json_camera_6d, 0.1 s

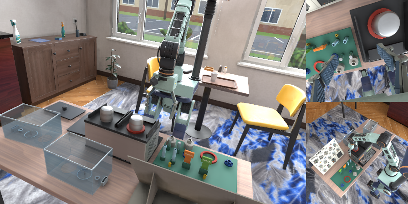R 31 46 905, -12 89 43, -92 -27 29, 99. Base. Camera 691, 11 -89 -44
{"arm": {"position": [0.031, 0.046, 0.905], "rotation": [-0.372, 0.364, -0.854, -0.920, -0.267, 0.287], "gripper": 0.099}, "base": [0.000, 0.000, 0.000]}

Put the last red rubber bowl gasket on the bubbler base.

{"arm": {"position": [0.077, 0.067, 0.918], "rotation": [-0.372, 0.368, -0.852, -0.921, -0.264, 0.288], "gripper": 0.099}, "base": [0.000, 0.000, 0.000]}
